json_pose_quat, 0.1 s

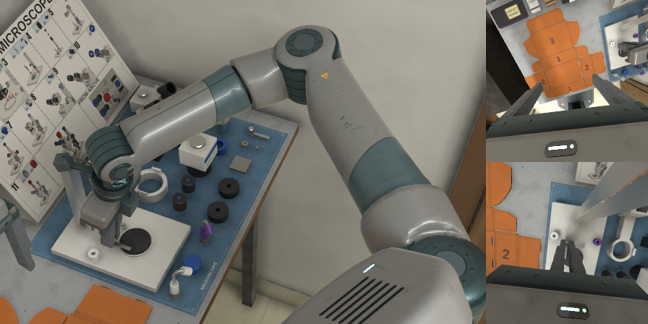R 649 -243 851, 17 3 -99, 18 -98 0, 10. L 589 32 1092, 0 0 -100, 0 -100 0, 128. Base. Camera 31 258 1969, 35 -54 -77, -84 -55 0
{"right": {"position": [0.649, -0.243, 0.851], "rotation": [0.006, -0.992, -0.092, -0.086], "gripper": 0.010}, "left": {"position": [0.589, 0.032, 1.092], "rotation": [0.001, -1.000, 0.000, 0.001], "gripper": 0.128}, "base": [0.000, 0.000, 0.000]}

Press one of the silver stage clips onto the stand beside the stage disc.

{"right": {"position": [0.648, -0.244, 0.845], "rotation": [0.006, -0.992, -0.092, -0.087], "gripper": 0.000}}
